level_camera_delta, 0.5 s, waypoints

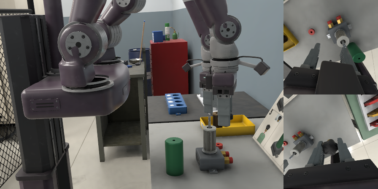R 199 262 745, 1 100 0, -36 1 -93, 37. L 220 304 985, 0 100 0, -59 0 -81, 56. Base. Camera 496, -1 24 97, 100 6 0

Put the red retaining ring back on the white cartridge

R501500501500500500490 L538567580501500501500
